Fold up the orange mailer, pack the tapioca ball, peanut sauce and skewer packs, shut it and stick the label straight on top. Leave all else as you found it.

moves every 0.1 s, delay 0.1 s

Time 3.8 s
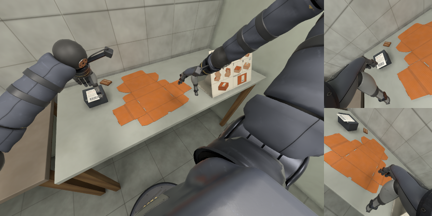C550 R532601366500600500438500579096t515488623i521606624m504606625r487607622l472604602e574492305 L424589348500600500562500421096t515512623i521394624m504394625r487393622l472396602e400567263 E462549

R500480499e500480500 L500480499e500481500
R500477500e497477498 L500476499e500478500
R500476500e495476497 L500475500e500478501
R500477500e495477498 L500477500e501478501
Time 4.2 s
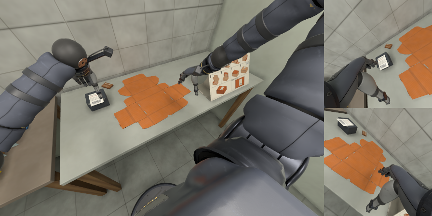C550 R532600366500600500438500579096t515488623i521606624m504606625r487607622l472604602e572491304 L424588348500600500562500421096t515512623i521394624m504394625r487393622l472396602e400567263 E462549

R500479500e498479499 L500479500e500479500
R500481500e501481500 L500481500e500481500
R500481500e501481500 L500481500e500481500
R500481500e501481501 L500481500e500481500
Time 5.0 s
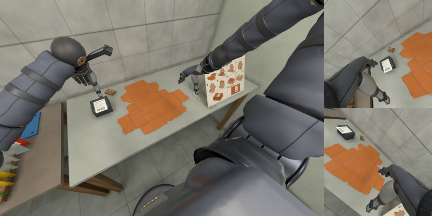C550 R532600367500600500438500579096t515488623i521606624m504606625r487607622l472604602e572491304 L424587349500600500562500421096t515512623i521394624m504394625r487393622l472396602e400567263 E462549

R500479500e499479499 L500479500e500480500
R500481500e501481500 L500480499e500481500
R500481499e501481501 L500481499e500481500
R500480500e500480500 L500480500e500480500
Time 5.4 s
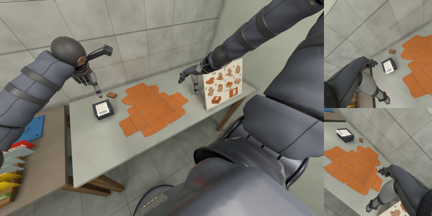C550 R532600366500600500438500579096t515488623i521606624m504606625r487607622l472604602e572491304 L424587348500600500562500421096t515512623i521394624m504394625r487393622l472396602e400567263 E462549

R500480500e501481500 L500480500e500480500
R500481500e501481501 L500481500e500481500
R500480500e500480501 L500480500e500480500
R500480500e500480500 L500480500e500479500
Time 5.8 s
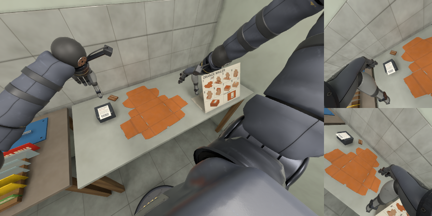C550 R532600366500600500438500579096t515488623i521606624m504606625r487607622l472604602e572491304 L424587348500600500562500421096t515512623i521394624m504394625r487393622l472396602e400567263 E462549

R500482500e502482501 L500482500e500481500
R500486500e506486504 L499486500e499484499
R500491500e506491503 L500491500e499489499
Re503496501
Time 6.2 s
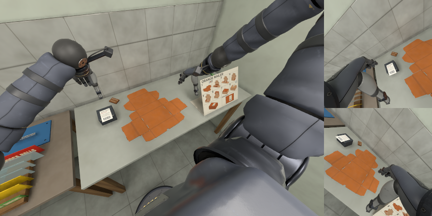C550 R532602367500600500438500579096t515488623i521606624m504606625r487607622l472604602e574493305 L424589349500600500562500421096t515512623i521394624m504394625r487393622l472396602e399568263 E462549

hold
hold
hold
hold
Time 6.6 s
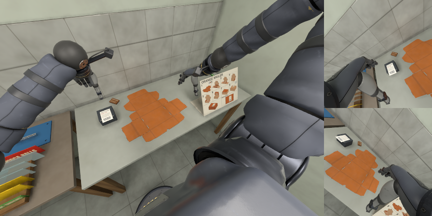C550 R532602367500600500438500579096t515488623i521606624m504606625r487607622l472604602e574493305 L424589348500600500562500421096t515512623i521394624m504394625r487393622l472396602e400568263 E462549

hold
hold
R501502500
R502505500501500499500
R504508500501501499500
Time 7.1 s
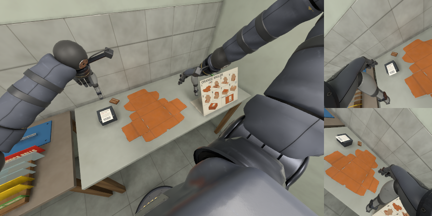C550 R532602367500600500438500579096t515488623i521606624m504606625r487607622l472604602e576494306 L424589348500600500562500421096t515512623i521394624m504394625r487393622l472396602e400568263 E462549

R505510501501501499500
R505513501502501499500
R505516501502501498500
R504518500502501498500
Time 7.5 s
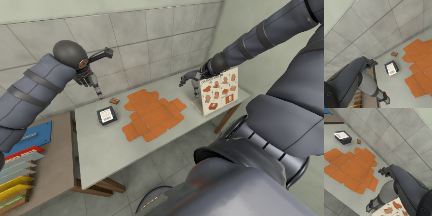C550 R534608367502600502439499580096t515488623i521606624m504606625r487607622l472604602e584501308 L424589348500600500562500421096t515512623i521394624m504394625r487393622l472396602e400568263 E462549

R502519500503501498500
R499521500503501497500
R496523499503500497500e523537510
R493523498504500497500e524543510
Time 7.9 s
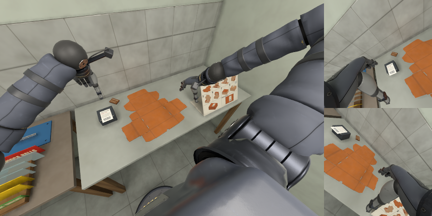C550 R535617367506600506441499580096t515488623i521606624m504606625r487607622l472604602e594515312 L424589348500600500562500421096t515512623i521394624m504394625r487393622l472396602e399568263 E462549

R489523498504500498500e521547511
R485522498504499498500e516550512
R480521496505499497500e511553513
R476517496505500497500e506556513
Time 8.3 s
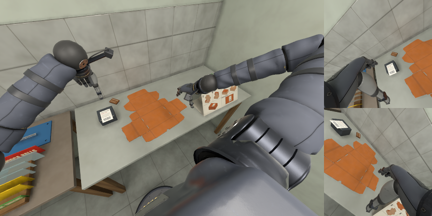C550 R529627366509599512440496580096t515488623i521606624m504606625r487607622l472604602e602537317 L424589348500600500562500421096t515512623i521394624m504394625r487393622l472396602e399568263 E462549

R472514495505500498500e501557513
R468511494506499498500
R466507493507499499500
R464503492506501500500
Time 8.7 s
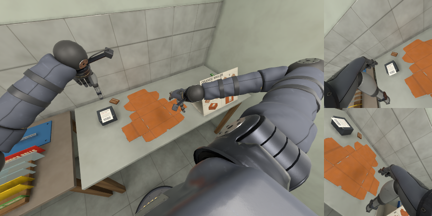C550 R516633364512597521439491579096t515488623i521606624m504606625r487607622l472604602e600563323 L424589348500600500562500421096t515512623i521394624m504394625r487393622l472396602e399568263 E462549

R462500489503504502500e478552513
R462498486501506505500e474548511
R463495485500507506500e472547508
R466493483499507506500e469544505
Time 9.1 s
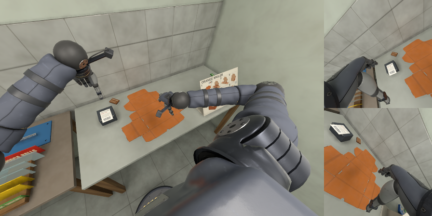C550 R500632359509597524445485582096t515488623i521606624m504606625r487607622l472604602e589585327 L424589348500600500562500421096t515512623i521394624m504394625r487393622l472396602e399568263 E462549

R469491483499507506500e467539504
R472490483499507506500e467535502
R474489483499506506500e466531501
R477489484499506505500e467526500
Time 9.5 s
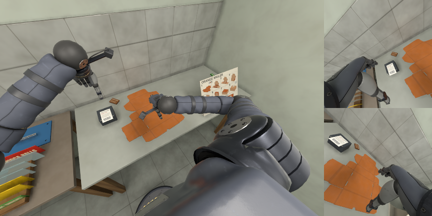C550 R486628352503598522456482588096t515488623i521606624m504606625r487607622l472604602e574601329 L424589348500600500562500421096t515512623i521394624m504394625r487393622l472396602e399568263 E462549

R480489484498506504500e468522499
R483490485498505504500e471519498
R486490487498504504500e475516498
R489492488498503503500e479513497
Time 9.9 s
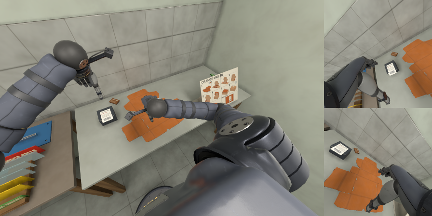C550 R478624345497598519465481592096t515488623i521606624m504606625r487607622l472604602e561609328 L424589348500600500562500421096t515512623i521394624m504394625r487393622l472396602e400568263 E462549

R491493490498503502500
R493495493499503502500
R496497495499502501500
R498498497
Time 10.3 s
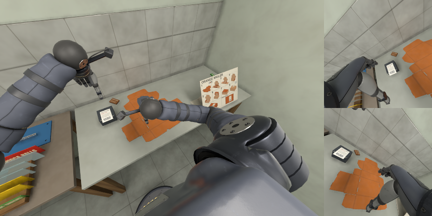C550 R474621341495598517469482594096t515488623i521606624m504606625r487607622l472604602e555612327 L424589348500600500562500421096t515512623i521394624m504394625r487393622l472396602e400568263 E462549

hold
hold
hold
E512503
E538509
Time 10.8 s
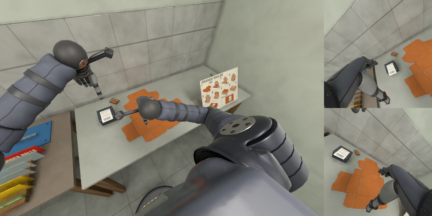C550 R474620341495598517470483594096t515488623i521606624m504606625r487607622l472604602e554612327 L424589349500600500562500421096t515512623i521394624m504394625r487393622l472396602e400568263 E462549

E571516
E599522
E612525
E606524
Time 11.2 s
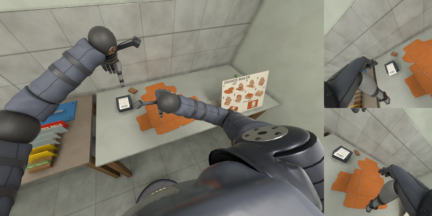C554 R509619343500598517500483598096t515488623i521606624m504606625r487607622l472604602e582611306 L464588366500600500535500406096t515512623i521394624m504394625r487393622l472396602e415566292 E480553

E583519
hold
hold
hold
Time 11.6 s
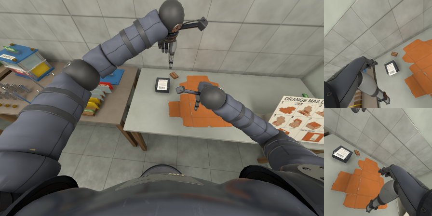C558 R546618334506598516533483593096t515488623i521606624m504606625r487607622l472604602e602609274 L511586370500600500501500400096t515512623i521394624m504394625r487393622l472396602e440565317 E499558

hold
hold
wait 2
B499500498
B493500490
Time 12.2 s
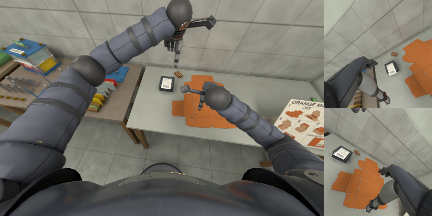C558 R548617333506598516534483592096t515488623i521606624m504606625r487607622l472604602e603609272 L513586370500600500500500400096t515512623i521394624m504394625r487393622l472396602e441565318 E500558

B484500476
R501499497 B475501461
L503497494 B467502449
R503498495 L504497495 B459502440
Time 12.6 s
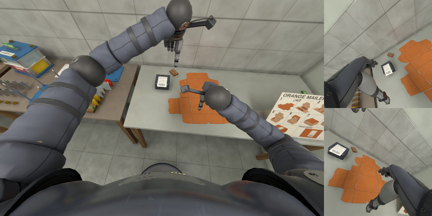C559 R548618333507599516534483593096t515488623i521606624m504606625r487607622l472604602e604609267 L513587370500600499500499400096t515512623i521394624m504394625r487393622l472396602e444564316 E500558

R502499497 L502498497 B455503434
B453503429
B452503429
L499500500 B454503433
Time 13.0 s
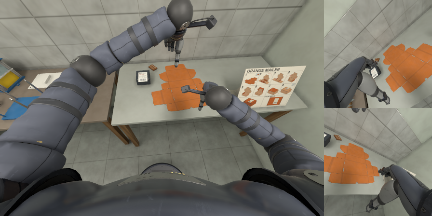C558 R548618333506599516534483592096t515488623i521606624m504606625r487607622l472604602e604609267 L513586370500600500500500400096t515512623i521394624m504394625r487393622l472396602e444564316 E500558

B458503438
B464502447
R499501501500500500500 L498501502 B471501459
R497501503 B480501472
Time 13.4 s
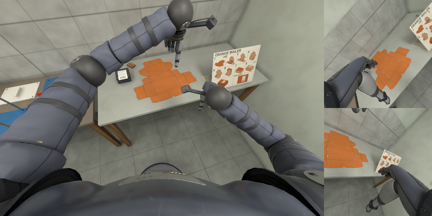C558 R548617333506598516534482592096t515488623i521606624m504606625r487607622l472604602e603609270 L514586370500600500500500400096t515512623i521394624m504394625r487393622l472396602e442564318 E500558

L496502504 B490501485
L496502504 B502500492
B513500486
B525500471
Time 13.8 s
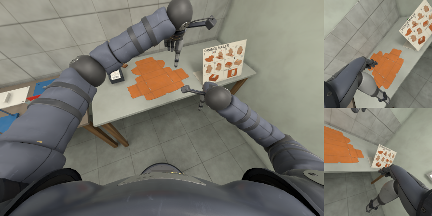C558 R548617333506598517534482592096t515488623i521606624m504606625r487607622l472604602e604609274 L513586370500600500500500400096t515512623i521394624m504394625r487393622l472396602e442565320 E500558

L503502503 B537499457
B546498444
R503502502 L504502503 B553497436
L503501502 B559496432
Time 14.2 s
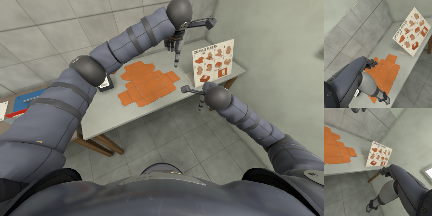C558 R548617333506598516534482592096t515488623i521606624m504606625r487607622l472604602e605609273 L513586370500600500500500400096t515512623i521394624m504394625r487393622l472396602e444565323 E500558

R501500500 B562496430
B561496430
R501500500 B559496433
B554497439
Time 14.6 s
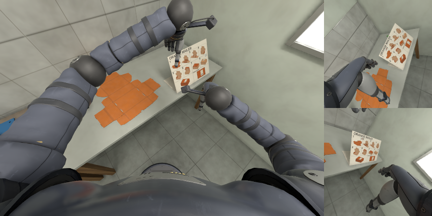C559 R548618333506599516534483592096t515488623i521606624m504606625r487607622l472604602e605609272 L514586370500600500500500400096t515512623i521394624m504394625r487393622l472396602e445564322 E500558

L501499498 B546497448
B537498458
R499498497 B526499472
R498498497 L498498497 B514499486
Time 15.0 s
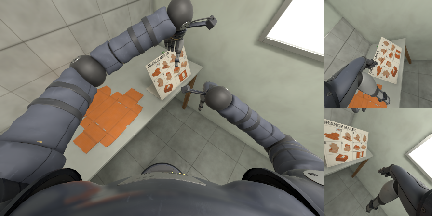C559 R548618332506599516534483593096t515488623i521606624m504606625r487607622l472604602e603609271 L513586370500600499500499400096t515512623i521394624m504394625r487393622l472396602e442564318 E500558

R497498497 L496498497 B505499498
B504499511
B508500523
R499501502 B513500534
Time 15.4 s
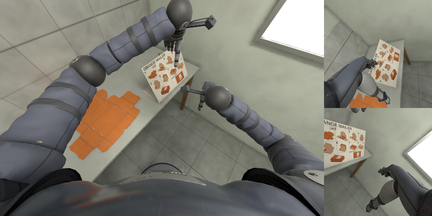C558 R547617333506598517534482592096t515488623i521606624m504606625r487607622l472604602e602609276 L513586370500600500500500400096t515512623i521394624m504394625r487393622l472396602e440565319 E500558

R498502505 L498503505 B518500544
B523500553
B526501562
L498499499 B528501570
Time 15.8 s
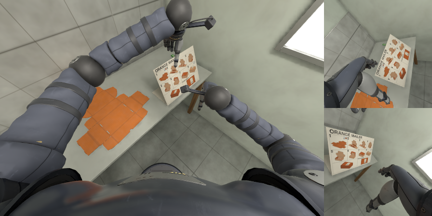C558 R547618333506598516534483592096t515488623i521606624m504606625r487607622l472604602e600609277 L513586370500600500500500400096t515512623i521394624m504394625r487393622l472396602e438565317 E500558

B530502575
L498500500 B532502578
R499500501500499500500 B533502580
B533502580
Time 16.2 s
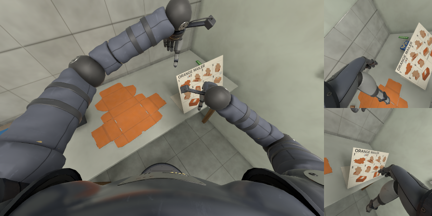C558 R547617333506598516534483592096t515488623i521606624m504606625r487607622l472604602e601609278 L512586370500600500500500400096t515512623i521394624m504394625r487393622l472396602e438565318 E500558

R499500500 B532503579
B530502576
B528502569
B526502562
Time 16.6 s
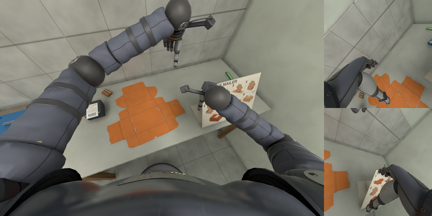C559 R547618333506599516533483593096t515488623i521606624m504606625r487607622l472604602e601609276 L512586370500600500500500400096t515512623i521394624m504394625r487393622l472396602e438565317 E500558

B523502555
R501500499 L502499499 B519501545
B515501534
R502499498 B511501523
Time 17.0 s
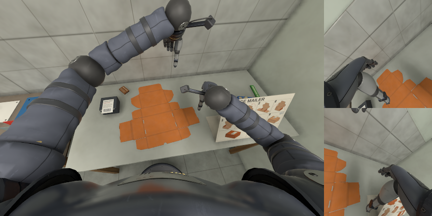C559 R547618333506599516533483593096t515488623i521606624m504606625r487607622l472604602e602609274 L513586370500600500500500400096t515512623i521394624m504394625r487393622l472396602e440565317 E500558

R502499497 B506501512
R502499497500501500500 L502499498
hold
hold
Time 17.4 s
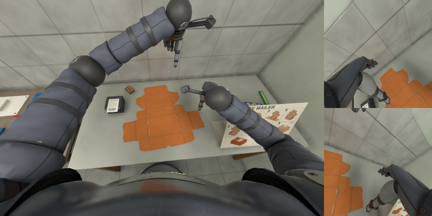C558 R548617333506599516534483592096t515488623i521606624m504606625r487607622l472604602e603609272 L513586370500600500500500400096t515512623i521394624m504394625r487393622l472396602e441565317 E500558

hold
hold
B500500500
Li499500500m500507500r500502500
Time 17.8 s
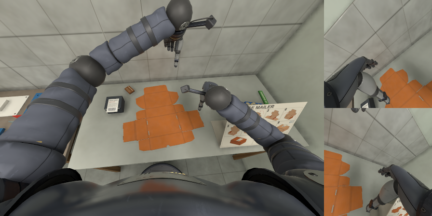C558 R548617333506599516534483592096t515488623i521606624m504606625r487607622l472604602e603609272 L513586370500600500500500400096t515512623i521394624m504394625r487393622l472396602e441565318 E500558

Li497500500m500533494r500520501l501508504
Li495500500m501556473r501552487l503537506
Li495500500m502551457r502563457l507561486
Lm502528460r502543447l506555457
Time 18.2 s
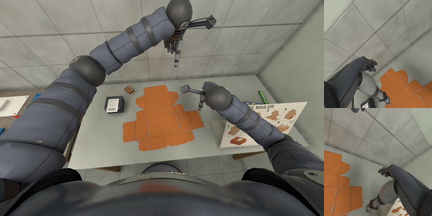C558 R547617333506598516534483592096t515488623i521606624m504606625r487607622l472604602e603609273 L513586370500600500500500400080t515512623i517395624m505440610r488431617l473420609e441565318 E500558

Lm501508478r502515460l504527453
Lm501503491r501501486l501504471
Lm500501494r500500498l500499493
Lm500500496r500500497l501499497
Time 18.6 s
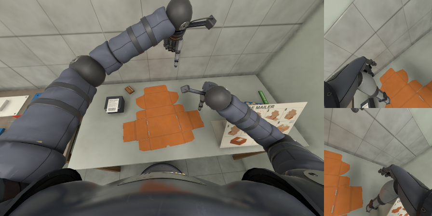C558 R548617333506599516534483592096t515488623i521606624m504606625r487607622l472604602e603609273 L513586370500600500500500400072t515512623i515395624m506457578r490460569l479461562e441565318 E500558

Ll500500498
Ri498500500m500487500r500495501 Lr500500498
Ri496500500m500461491r500472499l501485506 Lr500500499
Ri495500500m501443468r501440477l505454502
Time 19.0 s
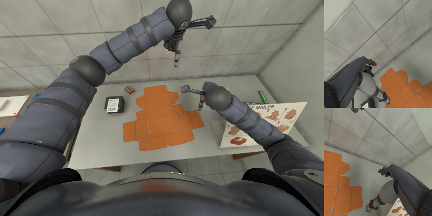C558 R548617333506599516534483592096t515488623i520606624m504599625r488604622l472604602e603609273 L513586370500600500500500400072t515512623i515395624m506456574r490460567l479461560e441565318 E500558

Rm502453454r502441452l507437478
Ri498500500m502477460r505466447l506452454
Rr503492467l504481457
Rm501499492r500500489l500499478
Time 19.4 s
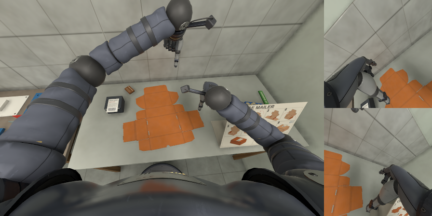C558 R548617333506598516534483592072t515488623i516604624m506544579r490540572l478537573e603609273 L513586370500600500500500400072t515512623i515395624m506456574r490460566l479461559e441565318 E500558

Rr500500498l501500496
Rr499500498l501500497
hold
Rr500500499
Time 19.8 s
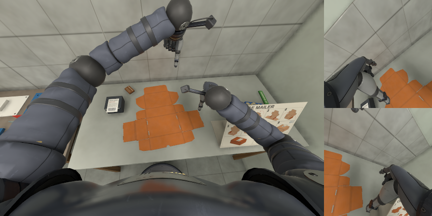C558 R548617333506599516534483592072t515488623i516605624m507543574r490540566l479539560e603609273 L513586370500600500500500400072t515512623i515395624m506456574r490460566l479461559e441565318 E500558

hold
R499507504499503501500t500508501i500492501 L495507498500496500500t500492502i500514502
R498519511498509502500t500512501i500489501 L486520495499489499500t500488501i500517498
R497528516497514503500t500512501i500488501 L479530494499484498500t500489501i500515496e484515497
R496532519496516504500t500511498i499487492 L476533493499482498500t500490498i500512486e482511497
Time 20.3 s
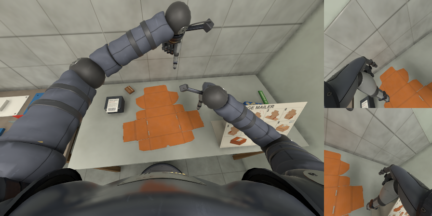C558 R547623336505599513543486589058t515497624i516596625m507543574r490540566l479539559e598613273 L509592368501600499511499401055t515503625i515410624m506456574r490460566l479461559e437569317 E500558

R496534521496516505500t500511491i500486486 L474534493498481499500t500491494i501512485e481507497
R497535520497516505500t501513483i501488483 L475535492498481499500t500488486i501511488e483507497
R498534519497516504500t500510485i501490490 L476534492498482499500t500489484i501510495e484506497
R498534520497517504500t500511490i501490496 L477533492498482498500t501489488i501502499e485507496
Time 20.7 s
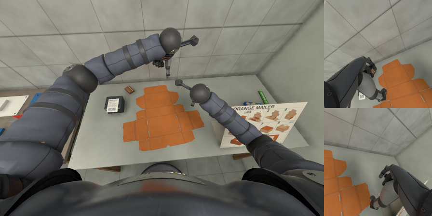C558 R546638344501600507564495577034t517513613i516578610m507543574r490540566l479539559e588618275 L498607365504600498538497408034t516489615i516425608m506456574r490460566l479461559e430572316 E500558

R497534520497517505500t500504499i500500499 L476533492499481498500t501490495i500502500e489513495
R497534520496516504500t501509497i501493497m500500498r500500498l500501499 L475535492498481499500t500496499i501505498m500500499r500499499l500500499e489518493
R497534520496516504500t501504499i501497500m499500500r499500500l500501500 L475535492498481499500t500498499i500503500m500501500r500499500l501500500
R497534521497516505500 L476534493499481499500t500498499i500502500m500501500
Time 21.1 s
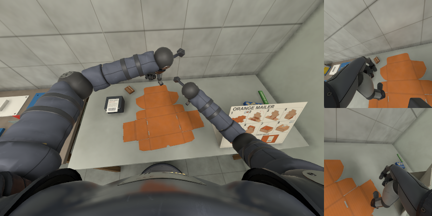C558 R544654353495600501581504558021t516522607i517571607m507543573r490540565l479539559e576621278 L488622362507600497563493423021t516480607i517430607m506456574r490460566l479461559e425580313 E500558

R497534520497516505500i500500501m500500501r500500501l500500501 L476534492499482498500t501497499m500500501l500500501
R498534519497517504500i500498500 L476534492498482498500m500499500
R497535518497516504500t500507498i501492497m500500498r500500498l500500498 L476534492498481499500t501496499i501505499m500499499r500500499l500500499
R497535518497515504500t500501500i499500500m500500501r500500501l501500500 L475534492499481499500t501490497i502511496m500500497r500500497l501500497e492517489
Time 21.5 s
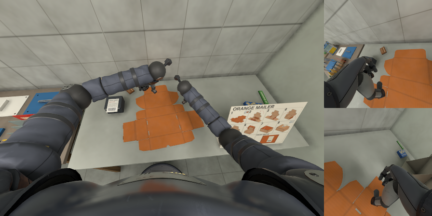C558 R543669362487599498593513535018t517523606i517569608m506543574r490540566l478539560e563620284 L477637358511599498582490444018t517477606i517430607m506456574r490459566l479461560e421589308 E500558

R497534514497512503500i499502500m500500501r500500501 L476534492499482498500t500498500i500502500m500501500r500501500l501500500e491515489
R496532508498508502500r500500501l500500501 L476534492498482498500t499502501i499495501m500500501r500500501l500500501
R496530503 L475533492498481499500t499505502
R495528500 L476533491499481499500
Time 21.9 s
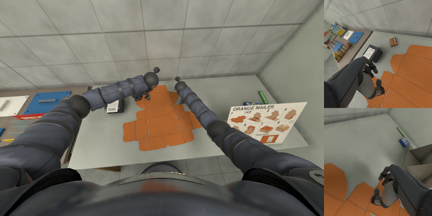C558 R541684367483598496596518520017t517525606i517569607m506543574r490540566l479539560e554616290 L466653355514599499594487470014t517474606i517433607m506457574r490460566l479461559e417597302 E500558

R496521499 L476534491499481499500
R498509499 L476534492499481498500
R500502500 L477534492499482498500e495512489
R500500500500501500500 L478535492499483499500e497511490
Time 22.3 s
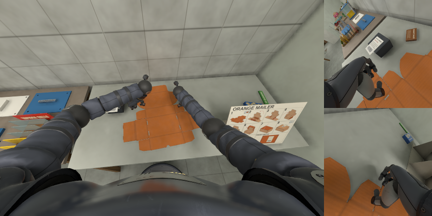C558 R539691367483598496596518520017t517524606i517569607m506543574r490540566l478539560e551616291 L456668351516599501599484498017t517475606i517430607m506456574r490460566l479461559e415604296 E500558

L482535494499485499500
L489534496499489499500
L497533498500494499500
L503531500500498500500
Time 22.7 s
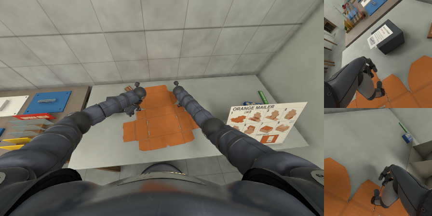C558 R539691367483598496597518519017t517524606i517569607m506543574r490540566l478539560e551615291 L449683349517598503597482518017t517475607i517430607m506456574r490460566l479461560e418609293 E500558

L504523500
L502510500
hold
hold
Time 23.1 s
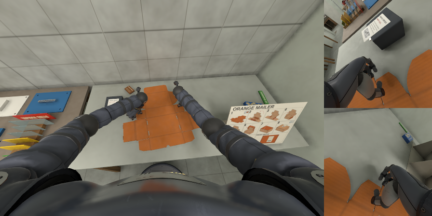C558 R539691367483598496597518519017t517524606i517569607m506543574r490540566l478539560e550615291 L450691349517598503597483519017t517475607i517430607m506456574r490460566l479461560e421611293 E500558

hold
hold
R501501500 L501501501
R500503500 L501503501
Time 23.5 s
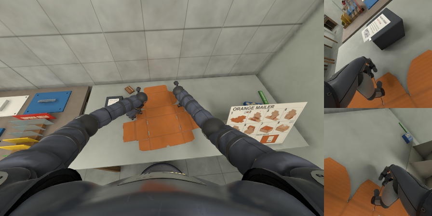C558 R539691367483598496597518519017t517524606i517569607m506543574r490540566l478539560e550615291 L450691349517598503597483519017t517475607i517430607m506456574r490460566l479461560e422611293 E500558

R500505500 L501505500
R500505500 L500505500
R500505500 L501505500
R500505500 L501505500
